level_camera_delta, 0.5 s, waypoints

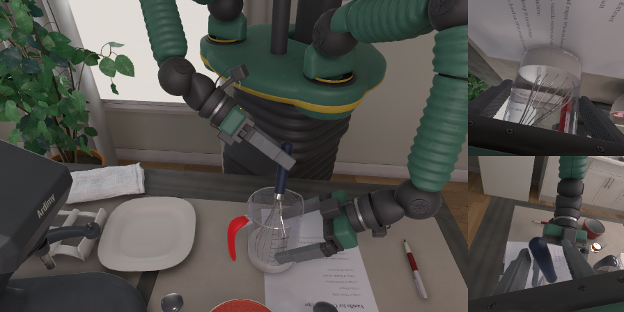R 96 411 519, 79 55 -26, -1 -41 -91, 51. L 98 561 451, -82 55 15, -18 0 -98, 105. Camera 631, -1 61 79, 100 1 0

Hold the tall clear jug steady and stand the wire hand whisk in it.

R457460515501500499500 L500500500500500501505
